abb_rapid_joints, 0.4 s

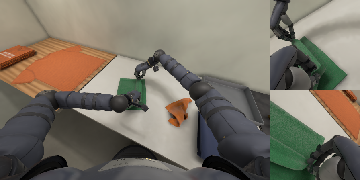R joints 67 16 -60 54 92 -71 -58, 643 -37 69, 1 6 -100, 11 99 6, 0, tips 17 42 123, 24 56 126, 5 57 126, -13 50 122, -28 52 110. L joints 63 30 -90 128 22 -78 84, 417 -20 66, 6 -18 -98, -94 33 -12, 0, tips 15 -46 121, 17 -60 126, 3 -56 124, -13 -51 122, -28 -54 109. Torso joints 662. Base. Head 0 52. Camera 126 0 567, 62 0 -78, 0 -100 0
T_ROB_R: MoveAbsJ [66.8,15.7,-59.8,53.8,91.5,-70.7,-57.5], vmax, fine, tool0;
T_ROB_R: g_MoveTo 0.0;
T_ROB_R: Set_thumb [17.3,42.0,123.2];
T_ROB_R: Set_index [24.2,56.0,125.6];
T_ROB_R: Set_middle [5.1,57.1,126.0];
T_ROB_R: Set_ring [-12.5,49.5,122.0];
T_ROB_R: Set_little [-27.5,52.1,109.7];
T_ROB_L: MoveAbsJ [63.3,30.2,-89.6,128.4,21.9,-77.6,83.8], vmax, fine, tool0;
T_ROB_L: g_MoveTo 0.0;
T_ROB_L: Set_thumb [14.7,-45.8,120.9];
T_ROB_L: Set_index [16.7,-59.9,125.7];
T_ROB_L: Set_middle [3.0,-55.7,124.2];
T_ROB_L: Set_ring [-12.6,-51.4,122.1];
T_ROB_L: Set_little [-28.0,-53.8,109.2];
Set_torso [662.5];
Set_base [0.0,0.0,0.0];
Set_head [0.0,51.6];

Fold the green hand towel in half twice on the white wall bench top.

T_ROB_R: MoveAbsJ [68.6,14.0,-59.9,55.3,90.6,-71.3,-53.4], vmax, fine, tool0;
T_ROB_R: Set_thumb [19.9,73.8,105.9];
T_ROB_R: Set_index [19.7,37.1,117.1];
T_ROB_R: Set_middle [4.6,46.2,120.9];
T_ROB_R: Set_ring [-12.5,50.1,121.9];
T_ROB_R: Set_little [-27.4,52.7,109.7];
T_ROB_L: MoveAbsJ [62.1,38.7,-86.6,133.7,22.3,-70.8,84.5], vmax, fine, tool0;
T_ROB_L: Set_thumb [19.1,-70.0,107.6];
T_ROB_L: Set_index [19.4,-37.8,116.7];
T_ROB_L: Set_middle [4.3,-47.8,120.3];
T_ROB_L: Set_ring [-12.6,-51.3,122.0];
T_ROB_L: Set_little [-27.9,-53.8,109.2];
